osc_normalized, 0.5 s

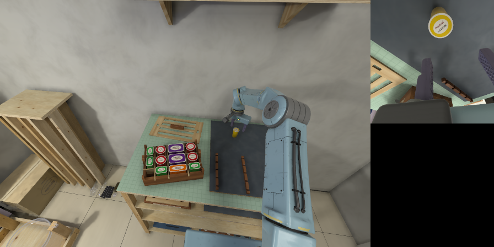R 716 12 118, 0 0 -100, -50 -87 0, 58. Camera 22 196 740, 73 10 -68, 13 -99 0

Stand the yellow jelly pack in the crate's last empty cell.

[0.079, -0.038, -0.069, 0.000, 0.000, 0.000, -0.27]
